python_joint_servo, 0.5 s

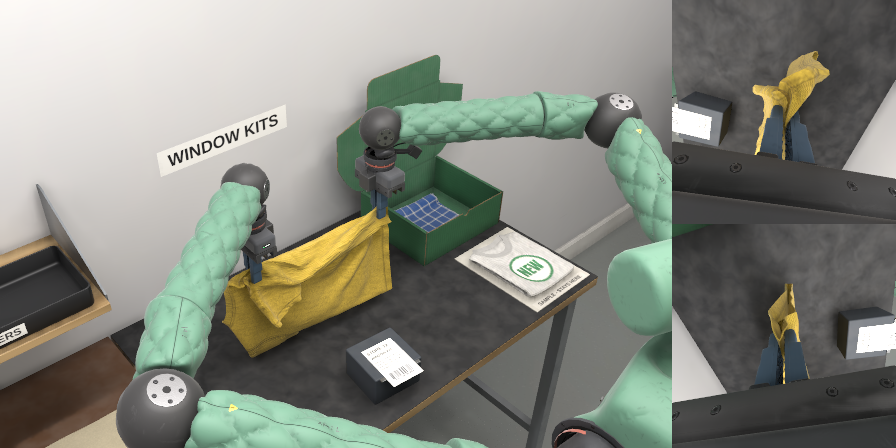R joints 109 32 -96 96 106 -92 -27, 797 -71 267, 0 0 -100, -100 0 0, 4. L joints 113 48 -103 99 105 -92 -40, 794 261 266, 0 0 -100, 100 0 0, 5. Torso joints 557. Base. Camera -201 833 1223, 63 -50 -59, -63 -78 -2
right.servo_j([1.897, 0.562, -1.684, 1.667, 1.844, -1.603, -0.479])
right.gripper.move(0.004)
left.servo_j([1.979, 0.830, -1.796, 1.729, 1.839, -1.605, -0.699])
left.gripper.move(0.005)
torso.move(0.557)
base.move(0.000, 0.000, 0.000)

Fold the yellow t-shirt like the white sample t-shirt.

right.servo_j([1.949, 0.559, -1.649, 1.595, 1.889, -1.682, -0.541])
right.gripper.move(0.000)
left.servo_j([2.032, 0.776, -1.764, 1.653, 1.895, -1.674, -0.700])
left.gripper.move(0.000)
